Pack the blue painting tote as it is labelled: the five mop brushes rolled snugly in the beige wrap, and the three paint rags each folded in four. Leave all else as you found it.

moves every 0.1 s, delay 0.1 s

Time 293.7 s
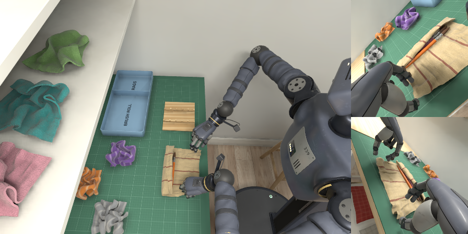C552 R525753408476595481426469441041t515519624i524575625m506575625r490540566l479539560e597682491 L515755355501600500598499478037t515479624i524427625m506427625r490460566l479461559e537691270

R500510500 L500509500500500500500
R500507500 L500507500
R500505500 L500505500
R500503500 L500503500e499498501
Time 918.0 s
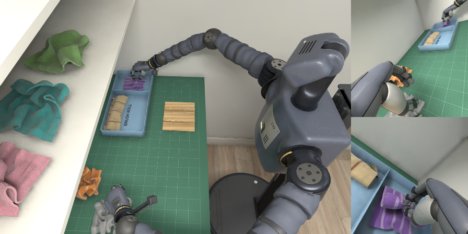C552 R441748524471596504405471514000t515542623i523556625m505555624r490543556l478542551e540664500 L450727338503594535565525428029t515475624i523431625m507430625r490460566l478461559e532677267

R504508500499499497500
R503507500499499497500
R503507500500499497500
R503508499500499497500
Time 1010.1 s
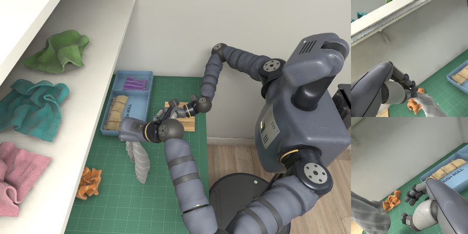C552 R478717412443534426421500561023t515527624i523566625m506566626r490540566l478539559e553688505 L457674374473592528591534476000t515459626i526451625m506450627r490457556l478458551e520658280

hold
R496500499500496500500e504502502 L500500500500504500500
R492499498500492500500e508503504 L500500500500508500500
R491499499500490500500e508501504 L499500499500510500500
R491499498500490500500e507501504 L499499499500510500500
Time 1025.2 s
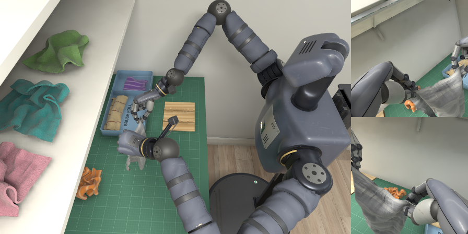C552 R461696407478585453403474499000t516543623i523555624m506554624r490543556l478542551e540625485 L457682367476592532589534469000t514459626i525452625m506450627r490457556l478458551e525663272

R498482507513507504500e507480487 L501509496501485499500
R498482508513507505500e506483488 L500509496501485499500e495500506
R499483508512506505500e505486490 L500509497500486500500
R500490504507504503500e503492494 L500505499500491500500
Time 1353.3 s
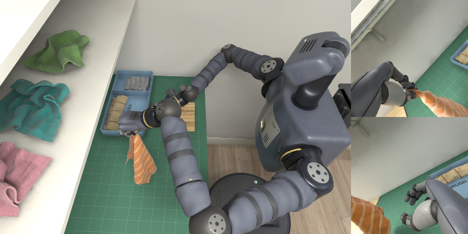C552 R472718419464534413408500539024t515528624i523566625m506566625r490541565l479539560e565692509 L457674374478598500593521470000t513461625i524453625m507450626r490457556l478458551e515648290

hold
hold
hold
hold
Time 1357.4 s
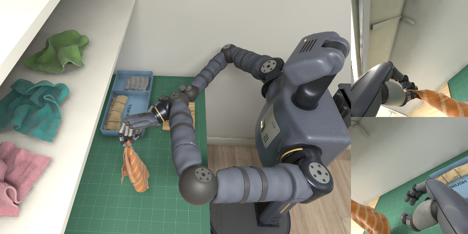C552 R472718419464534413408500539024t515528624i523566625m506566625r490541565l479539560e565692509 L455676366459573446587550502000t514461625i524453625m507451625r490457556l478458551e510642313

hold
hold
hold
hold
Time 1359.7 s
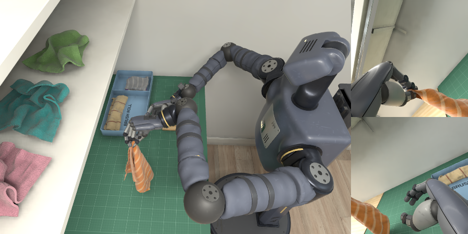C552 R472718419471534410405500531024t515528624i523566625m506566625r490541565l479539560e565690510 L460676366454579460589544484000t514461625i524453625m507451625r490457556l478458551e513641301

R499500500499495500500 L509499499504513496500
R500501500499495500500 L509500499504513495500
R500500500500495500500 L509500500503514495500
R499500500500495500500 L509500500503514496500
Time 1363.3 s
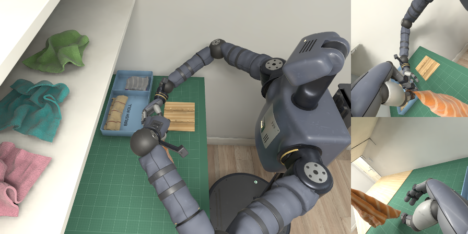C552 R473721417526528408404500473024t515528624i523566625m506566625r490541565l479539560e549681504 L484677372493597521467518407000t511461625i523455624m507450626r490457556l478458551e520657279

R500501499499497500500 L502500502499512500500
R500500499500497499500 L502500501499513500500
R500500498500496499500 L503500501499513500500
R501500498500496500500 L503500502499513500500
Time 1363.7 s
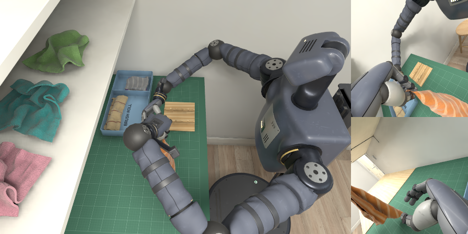C552 R474721417531527409405500468024t515528624i523566625m506566625r490541565l479539560e547682502 L485676372497598520450516415000t511461625i523455624m507450626r490457556l478458551e517657285

R501501498499496500500 L503500502498513500500
R500501499499496500500 L503500502498513500500
R500501499500496500500 L502499502499513500500
R501500499500496500500 L502500501499513499500
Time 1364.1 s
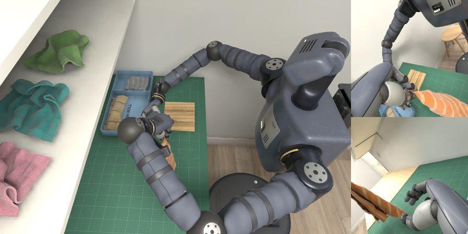C552 R474721416537526411408500462024t515528624i523566625m506566625r490541565l479539560e545682501 L487676373501598519435515426000t511461625i523455624m507450626r490457556l478458551e514657291

R501500498499496500500 L503500501499512499500
L502500501499507500500e497496508
hold
hold
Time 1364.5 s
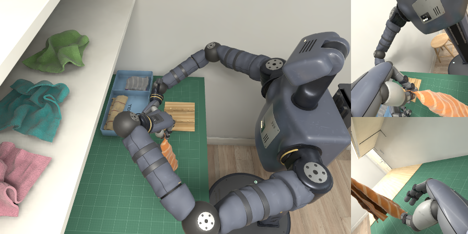C552 R474721415541526413410500457024t515528624i523566625m506566625r490541565l479539560e543682499 L488676373505598517424514437000t511461625i523456624m507450626r490457556l478458551e512657296

hold
hold
hold
hold
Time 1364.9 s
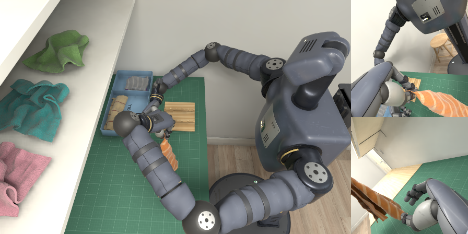C552 R474721415541526413410500457024t515528624i523566625m506566625r490541565l479539560e543682499 L488676373504598517424514437000t511461625i523456624m507450626r490457556l478458551e512656296

hold
hold
hold
hold
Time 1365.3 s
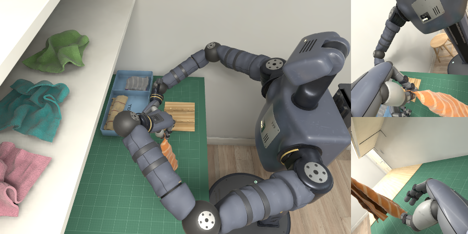C552 R474721415541526413410500457024t515528624i523566625m506566625r490541565l479539560e543682499 L488676373504598517424514437000t511461625i523456624m507450626r490457556l478458551e512656296

hold
hold
hold
hold
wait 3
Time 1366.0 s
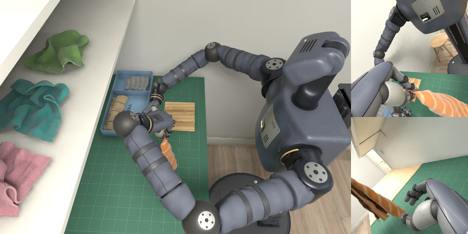C552 R474721415541526413410500457024t515528624i523566625m506566625r490541565l479539560e543682499 L488676373504598517424514437000t511461625i523456624m507450626r490457556l478458551e512656296

hold
hold
hold
hold
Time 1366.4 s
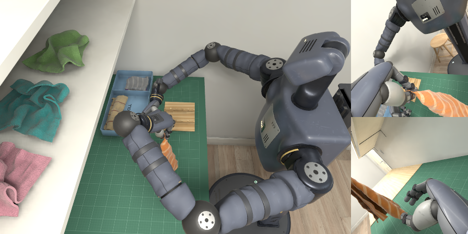C552 R474721415541526413410500457024t515528624i523566625m506566625r490541565l479539560e543682499 L488676373504598517424514437000t511461625i523456624m507450626r490457556l478458551e512656296

hold
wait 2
R507500495500502500500i500501500
R514500490500505500500
R517500488500506500500t500505499i500499500m500498500l500500499
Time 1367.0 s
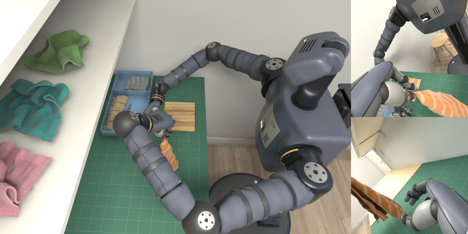C552 R476722414539525412409500459024t515528624i523567625m506566625r490541565l479539560e544682500 L488676373504598517424514437000t511461625i523456624m507450626r490457556l478458551e512656296

R516499488500505500500t500501500m500499500
R516500488500505500500t500505499m500498499
R516501488500505500500t500498500m500500501l501500500
R516501488499506500500
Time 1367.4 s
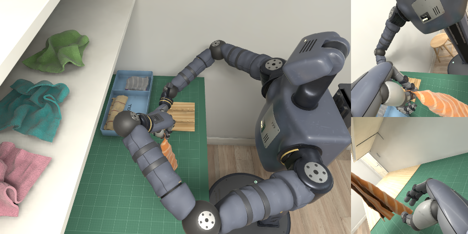C552 R483721408532526409406500467019t515531624i523566625m506565625r490541565l478539559e549683504 L488676373504598517424514437000t511461625i523456624m507450626r490457556l478458551e512656296

R516500488499506500500i500501501m500501501
R516500488500505500500t500503500i500499500m500498499
R516500487500505500500t500500501i500499500m500500499r500499501
R516501487499505500500
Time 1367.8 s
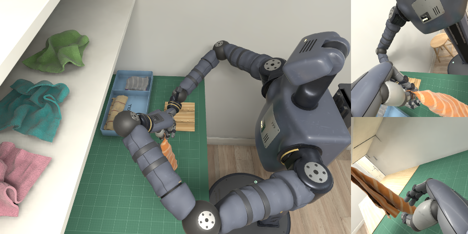C552 R490722403524525406403500475020t515530624i523566625m506565625r490541566l479539559e554685506 L488676373504598517424514437000t511461625i523456624m507450626r490457556l478458551e512656296

R515501489499505500500
R510500493
hold
hold
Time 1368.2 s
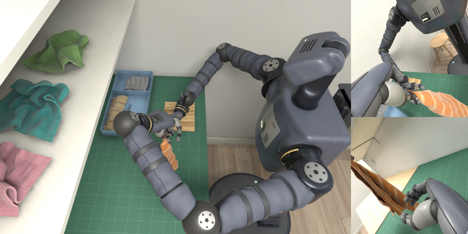C552 R495722399519524405402500480021t515529625i523565625m506565625r490540566l479539559e559689507 L488676373504598517424514437000t511461625i523456624m507450626r490457556l478458551e512656296

hold
hold
hold
hold
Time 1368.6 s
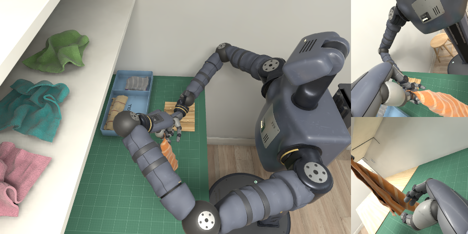C552 R494722399519524405402500480021t515529625i523565625m506565625r490540566l479539559e559689507 L488676373504598517424514437000t511461625i523456624m507450626r490457556l478458551e512656296

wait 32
R501501495500501500500m500499500
R503502490500502500500
R503502487500503500500
R503502487
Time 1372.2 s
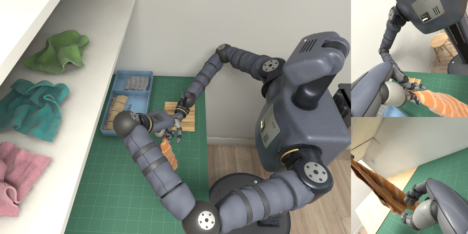C552 R495722397518524405402500482021t515529625i523565625m506565625r490540566l479539559e558691506 L488676373504598517424514437000t511461625i523456624m507450626r490457556l478458551e512656296

R503502488500502500500
R503502488500503500500
R503502488
R503502488500502500500
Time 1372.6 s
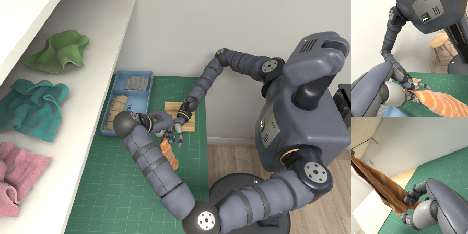C552 R496723392514524404401500485021t515529625i523565625m506564625r490540566l479539559e558696504 L488676373504598517424514437000t511461625i523456624m507450626r490457556l478458551e512656296

R502503489
R502502491
R501501493
R501502493
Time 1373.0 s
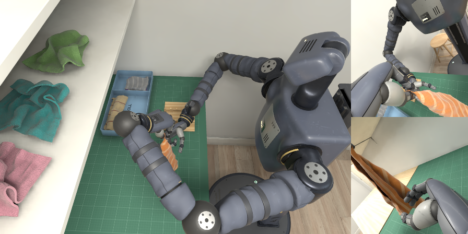C552 R497724387512524404401500487021t515529625i523565625m506564625r490540566l479539559e557699502 L488676373504598517424514437000t511461625i523456624m507450626r490457556l478458551e512656296

R501502493
R501502493
R501502492
R501502493
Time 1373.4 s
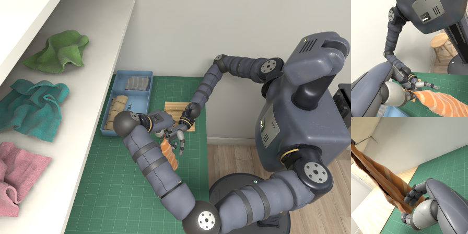C552 R497725384512524404401500487021t515529625i523565625m506564625r490540566l479539559e556701500 L488676373504598517424514437000t511461625i523456624m507450626r490457556l478458551e512656296

R501501493
R500501493
R501501493
R501502494
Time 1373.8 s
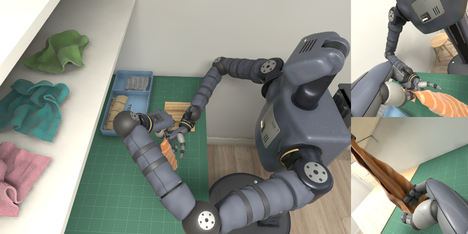C552 R497726381512524404401500487021t515529625i523565625m506564625r490540566l479539559e555703498 L488676373504598517424514437000t511461625i523456624m507450626r490457556l478458551e512656296

R500501496
hold
hold
hold
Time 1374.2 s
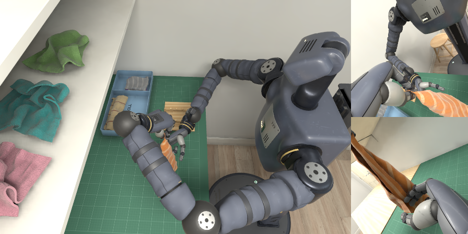C552 R497726379512524404401500487021t515529625i523565625m506564625r490540566l479539559e554705497 L488676373504598517424514437000t511461625i523456624m507450626r490457556l478458551e512656296

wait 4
Rt500502499
Rt500506499i500498500m500499500r500500499
R500500499t500503500i500496500m500497500
Rt500503500i500499500m500499500
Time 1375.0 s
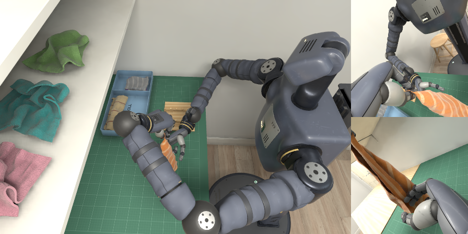C552 R497726379512524404401500487019t515531624i523565625m506564625r490540566l479539559e554705497 L488676373504598517424514437000t511461625i523456624m507450626r490457556l478458551e512656296

R500500499t501506498i500497499m500497499r500501498l500500498
Rt500501500i500499500m500499500r500501500l499500500
Rt500504499i500497500m500498500r500500499l500500499
R500500499t499497501i500501501m500501501r500500501l500500501
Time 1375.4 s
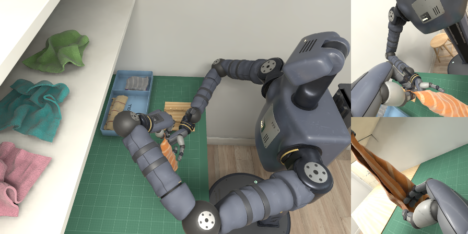C552 R497726379512524404401500487011t516535623i523561625m506561625r490541565l478539559e554705496 L488676373504598517424514437000t511461625i523456624m507450626r490457556l478458551e512656296

Rt500503499i500498499m500498499r499500500l501500500
Rt500497501i500501500m500501500r500500501l500500501
Rt500502500i500498500m500498500
Rt500499501m500498501
R500500499t500502500i500499500m500499500
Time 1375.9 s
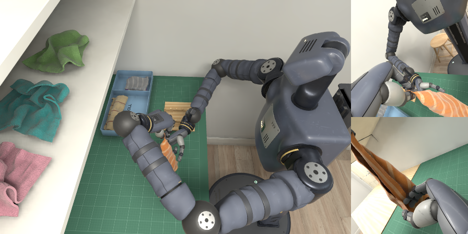C552 R497726378512524404401500487010t515535624i524560625m506561625r490540566l478539559e554705496 L488676373504598517424514437000t511461625i523456624m507450626r490457556l478458551e512656296

Rt501507498i500497499m500497499r500500498l501500498
Rt500501500i500499500m500499500r499500500l501500500
Rt500504499i500497500m500497500r500500499l500500499
Rt499497501i500501501m500501501r500500501l500500501
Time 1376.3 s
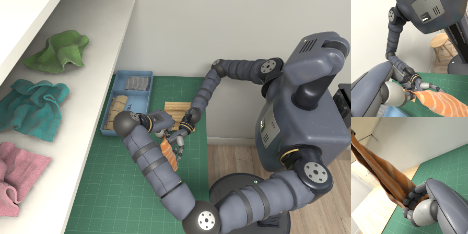C552 R497726378512524404401500487004t516539623i524558625m506558625r490540565l479539559e554705496 L488676373504598517424514437000t511461625i523456624m507450626r490457556l478458551e512656296

Rt500504499i500498499m500498499r500500499l500500499
Rt501509497i499496498m500496498r500500497l500500497
Rt501511497i499495498m500495498l501500497
Rr500500497
R500500499r500500497l501501498
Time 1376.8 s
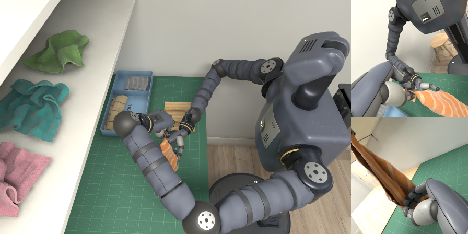C552 R497726378512524404401500487000t516542623i523556624m506556624r490540563l479539556e554705496 L488676373504598517424514437000t511461625i523456624m507450626r490457556l478458551e512656296

Ri499495498m500496498l501501498
R500500499r500500497l500500498
R500500499r500501497l500500498
Rt501508497i499495499l500500498
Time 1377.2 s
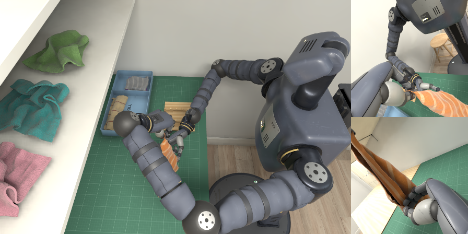C552 R497726378512524404401500487000t515542623i523556624m507556624r490540560l479540554e554705496 L488676373504598517424514437000t511461625i523456624m507450626r490457556l478458551e512656296

Rr500501498l500501498
hold
Rm499496499r499501499l500501499
Rl500501499
Rr499501499
Rt501509497i500495498r500501499
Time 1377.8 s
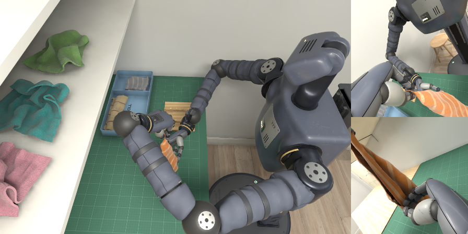C552 R497726378512524404401500487000t515542623i523556625m506555624r490542557l478541551e554705496 L488676373504598517424514437000t511461625i523456624m507450626r490457556l478458551e512656296

hold
Rm500496498r500501499
hold
hold
hold
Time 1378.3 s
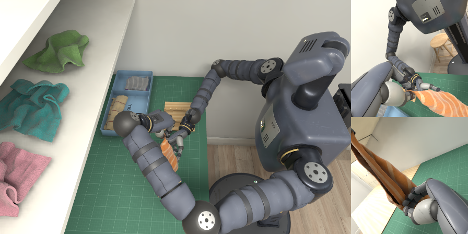C552 R497726378512524404401500487000t516545622i523553624m506554624r490543556l478542551e554705496 L488676373504598517424514437000t511461625i523456624m507450626r490457556l478458551e512656296

hold
hold
hold
hold
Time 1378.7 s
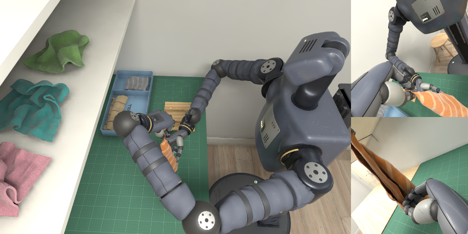C552 R497726378512524404401500487000t515545622i524554624m506553623r490543556l478542551e554705496 L488676373504598517424514437000t511461625i523456624m507450626r490457556l478458551e512656296

hold
hold
hold
hold
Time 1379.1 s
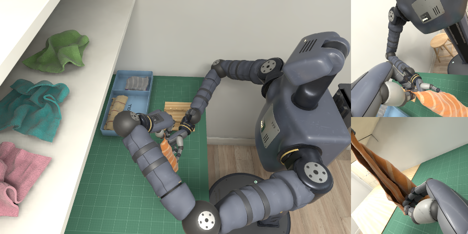C552 R497726378512524404401500487000t515545622i524554624m506553623r490543556l478542551e554705496 L488676373504598517424514437000t511461625i523456624m507450626r490457556l478458551e512656296

hold
hold
hold
hold
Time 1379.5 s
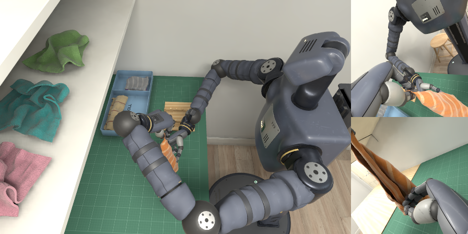C552 R497726378512524404401500487000t515545622i524554624m506553623r490543556l478542551e554705496 L488676373504598517424514437000t511461625i523456624m507450626r490457556l478458551e512656296

hold
R501499503500503500500
R502499507500507500500t500501499i499499500m500499500r500499502l500499501
R502499509499508500500t500495501i500502501m500503501r500499504l501499503
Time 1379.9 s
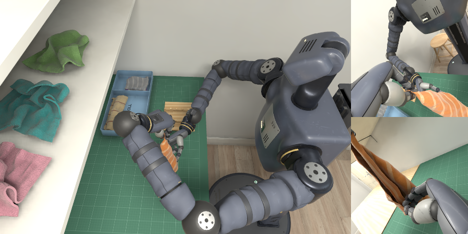C552 R497726378509524403400500490000t515545622i524554624m506553623r490543556l478542551e555706496 L488676373504598517424514437000t511461625i523456624m507450626r490457556l478458551e512656296

R502498509499507500500t500490502i500505501m500506502r500498508l501498507
R502498508499507500500t500490502l501499505
R502499507499508500500t500491501i500505500m500506501r500500504l500499503
R503499508499509500500i500503500r500500502l500500502
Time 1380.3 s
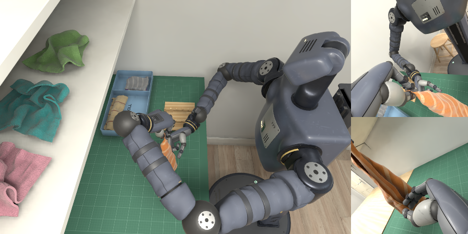C552 R497725382498523403400500502007t515536624i524558625m506558625r490541563l479540557e563711497 L488676373504598517424514437000t511461625i523456624m507450626r490457556l478458551e512656296

R505498508499510500500t500496500i500504500m500503500r500500502e520512499
R507498508499511500500l500500502e522515496
R508498507499513500500t500497500i500503500m500503500e526520492
R509498507499514500500
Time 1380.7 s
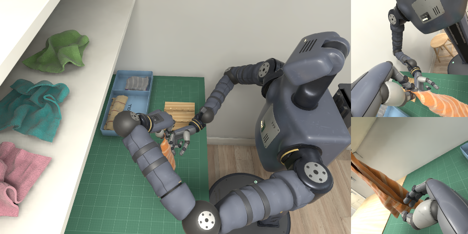C552 R499725386483522404401500517015t515532624i524562625m506562625r490541565l478539559e572717496 L488677373504598517424514437000t511461625i523456624m507450626r490457556l478458551e512656296

R508498507499514500500t500497500i500503500m500503500
R508498507500514500500
R508498506500513500500
R505499504499508501500
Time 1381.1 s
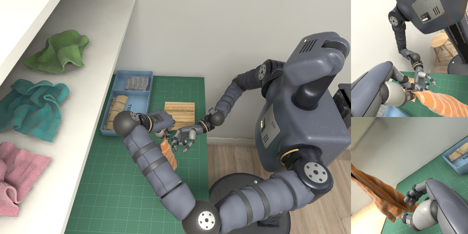C552 R502724389463522409407500537021t515529624i524565625m506565625r490541565l478539559e583726491 L488676373504598517424514437000t511461625i523456624m507450626r490457556l478458551e512656296

hold
hold
hold
hold
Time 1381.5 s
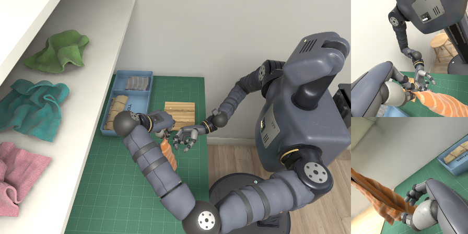C552 R503724390459520411409500542022t515529624i524566625m506565625r490541565l478539559e588729488 L488676373504598517424514437000t511461625i523456624m507450626r490457556l478458551e512656296

hold
hold
hold
hold
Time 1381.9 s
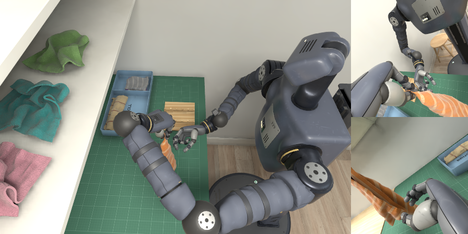C552 R503724390459520411409500542022t515529624i524566625m506565625r490541565l478539559e588729488 L488676373504598517424514437000t511461625i523456624m507450626r490457556l478458551e512656296

hold
hold
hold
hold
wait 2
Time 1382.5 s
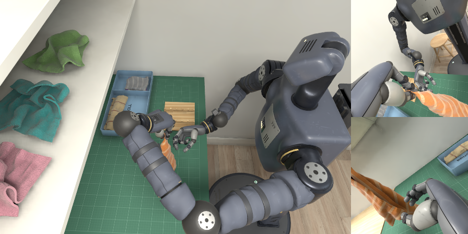C552 R503724390459520411409500542022t515529624i524566625m506565625r490541565l478539559e588729488 L488676373504598517424514437000t511461625i523456624m507450626r490457556l478458551e512656296

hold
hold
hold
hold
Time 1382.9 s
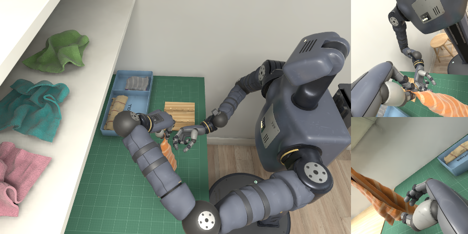C552 R503724390459520411409500542022t515529624i524566625m506565625r490541565l478539559e588729488 L488676373504598517424514437000t511461625i523456624m507450626r490457556l478458551e512656296

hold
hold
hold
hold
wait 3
